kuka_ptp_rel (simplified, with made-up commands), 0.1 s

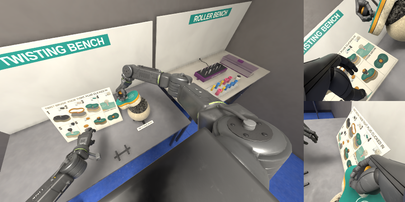R joints 66 26 -71 60 93 -70 -6, 574 -93 266, -49 13 -86, 69 66 -29, 2, tips 14 38 101, 17 51 102, 4 55 102, -9 60 100, -23 65 92. L joints 16 51 -59 116 -21 -42 69, 468 151 191, 43 -7 -90, -84 32 -43, 41, tips 12 -12 104, 20 -66 106, 5 -67 105, -8 -34 55, -18 -33 50. Torso joints 927. Base. Head -31 52. Camera 117 -37 790, 53 -32 -79, -52 -85 0

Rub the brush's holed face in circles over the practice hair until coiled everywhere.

R: PTP_REL {A1 0.38, A2 0.26, A3 0.26, A4 -1.21, A5 0.18, A6 -0.90, A7 -1.70}
R: GRIP(0.1)
L: PTP_REL {A1 -0.02, A2 0.00, A3 0.00, A4 0.06, A5 -0.03, A6 -0.06, A7 -0.01}
L: GRIP(41.5)
